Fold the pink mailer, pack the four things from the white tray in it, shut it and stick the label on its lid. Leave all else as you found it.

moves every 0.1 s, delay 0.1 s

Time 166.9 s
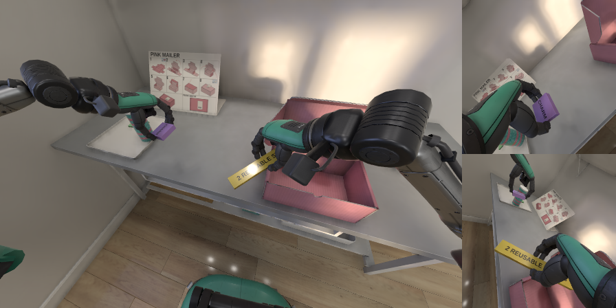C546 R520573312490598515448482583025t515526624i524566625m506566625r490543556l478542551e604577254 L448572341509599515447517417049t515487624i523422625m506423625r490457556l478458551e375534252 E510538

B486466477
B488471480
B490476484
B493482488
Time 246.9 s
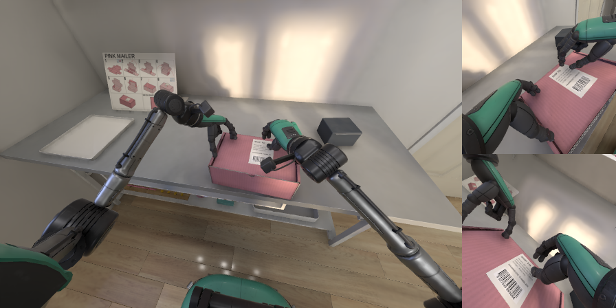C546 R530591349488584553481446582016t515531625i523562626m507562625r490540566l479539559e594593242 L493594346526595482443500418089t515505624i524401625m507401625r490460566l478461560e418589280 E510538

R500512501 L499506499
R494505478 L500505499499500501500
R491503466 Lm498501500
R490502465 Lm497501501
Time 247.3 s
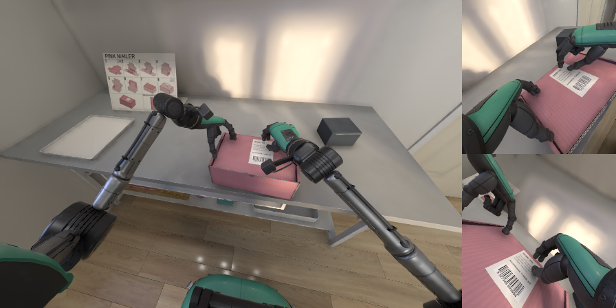C546 R530595347487584553480446582013t515534624i523562626m507562625r490540566l479539559e593594242 L492594347527595484444502417090t515505624i524401625m508400625r490460566l478461560e417590279 E510538

R488501470t501497500
R484501477e497506490
R481501489t501497500 Lm497502501
R481501501
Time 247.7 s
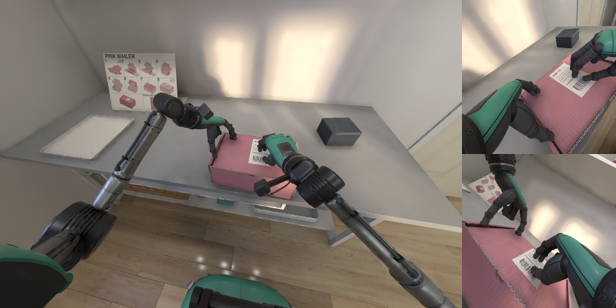C546 R524595335488584553480446582015t515532624i523562626m507562625r490540566l479539559e593597235 L492594347527595484444502417090t515505624i524401625m507400625r490460566l478461560e417590279 E510538

R486500515t500498501
R493500525
R501500533
R506501535
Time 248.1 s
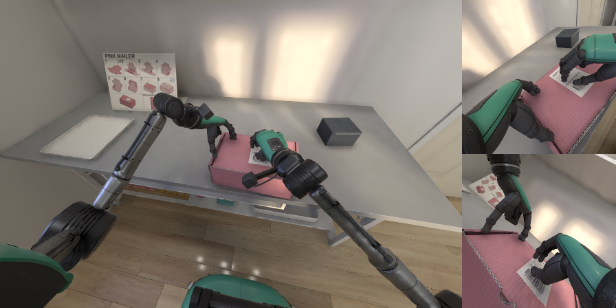C546 R519595342488584553480446582015t516532624i523562626m507562625r490540566l479539559e587598240 L492594347527595484444502417090t515505624i524401625m507400625r490460566l478461560e417590279 E510538

R508501534 Lm497503501
R508502529 Lm497503502
R506502521t498497501
R504502514
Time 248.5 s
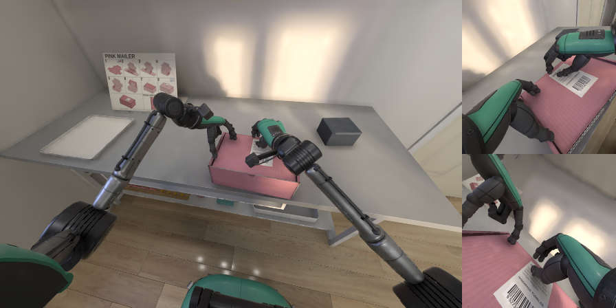C546 R522594354487584552480446582014t516533624i523562626m507562625r490540566l479539559e586596248 L492594347527595484444502417089t515505624i524401625m506400625r490460566l478461560e417590279 E510538

hold
R501503504 Lm498503501
Rt497496500
Rt497495500
R502500500 L499503501m498504500
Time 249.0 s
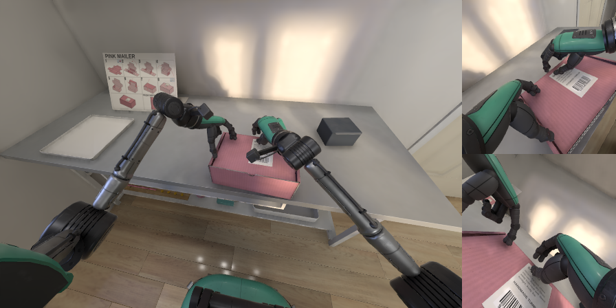C546 R523594357487584553480446582014t516533624i523562626m507562625r490540566l479539559e585595250 L492594347527595484444502417089t515505624i524401625m506400626r490460566l478461560e417590279 E510538

R510486495499499500500 L497491501499500502500
R519471488498497499500t498492501i500503500m500503500e525484500 L495478501501501502500
R532467480497496499500t500491500i500509500m500509500e538477494 L489470499506502501500m500499500
R542474474496495498500t501488500i500514500m500514500 L483472497510503500500m501498499
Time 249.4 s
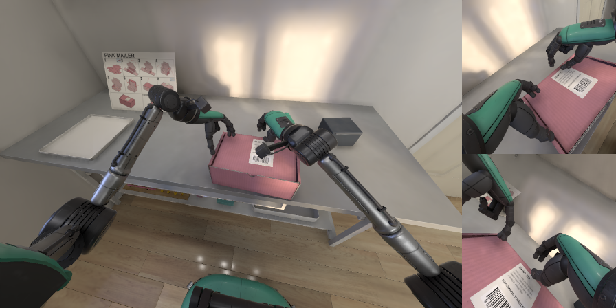C546 R528587353487585551478447582022t513527625i523564626m507564625r490540566l479539559e590592249 L491588346526596485443503418088t515505624i524401625m504404626r490460566l478461560e417588280 E510538

R549482471494494498500t502486500i500517500m500517501 L476478497513503500500m502497499
R552484470494493498500t501484500i500517500m500517500 L472480498516504500500
R553486470493493498500t501483500i500517500m500517500 L470482498518504500500m501499500
R552487471493493498500t500482500i500517500m500517500 L470483498518504500500
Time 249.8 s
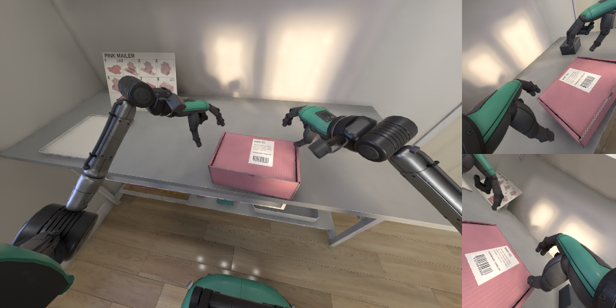C546 R548579341485589543470454584060t515509625i523584626m507584625r490540566l479539559e609580240 L480579346526597504439519423089t515505624i524401625m506401625r490460566l478461560e409587276 E510538

R547488474494494498500 L473485498516504500500
R540489478495495499500 L477488498513504500500
R529492485497497499500 L484492499509503500500
R518496491498498499500 L490495500505501500500
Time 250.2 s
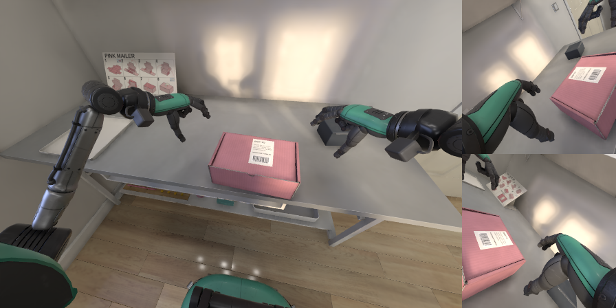C546 R566574331484592535462461584089t515494625i523598626m507598626r490540566l479539559e623562224 L470573346526594524435535432089t515505624i524401625m506401625r490460566l478461560e401587267 E510538

R508499496 L495498501502500500500
hold
L500500500
hold
hold
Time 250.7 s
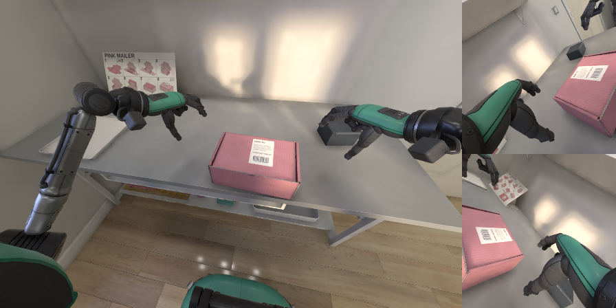C546 R569573329484593534461462584089t515494625i523598626m507598626r490540566l479539559e625556220 L468572346527593526435537434089t515505624i524401625m506401625r490460566l478461560e400587265 E510538

hold
R500499499
hold
R500500499
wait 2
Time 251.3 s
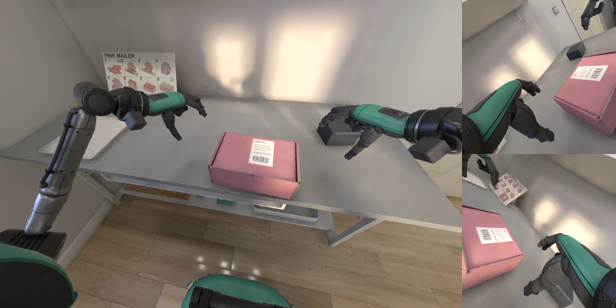C546 R569573329484593534461463584089t515494625i523598626m507598626r490540566l479539559e625556220 L468572346527593526435537434089t515505624i524401625m506401625r490460566l478461560e400587265 E510538

hold
hold
hold
hold
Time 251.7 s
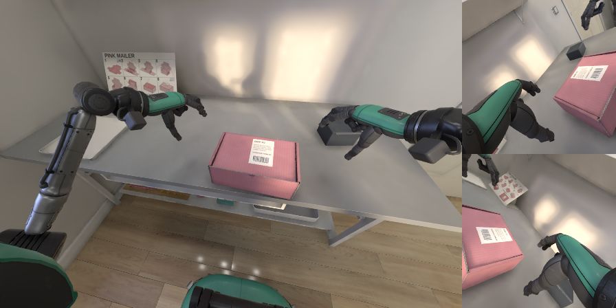C546 R569573329484593534461463584089t515494625i523598626m507598626r490540566l479539559e625555219 L468572346527593526435537434089t515505624i524401625m506401625r490460566l478461560e400587265 E510538

hold
hold
hold
hold
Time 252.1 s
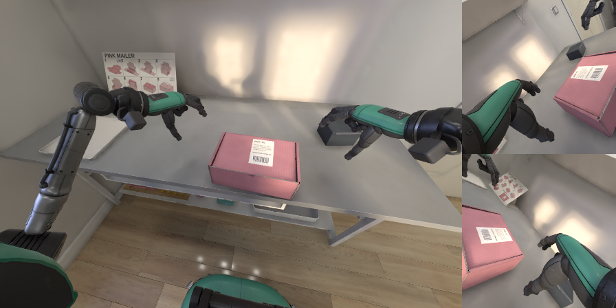C546 R569573329484593534461463584089t515494625i523598626m507598626r490540566l479539559e625555219 L468572346527593526435537434089t515505624i524401625m506401625r490460566l478461560e400587265 E510538

done
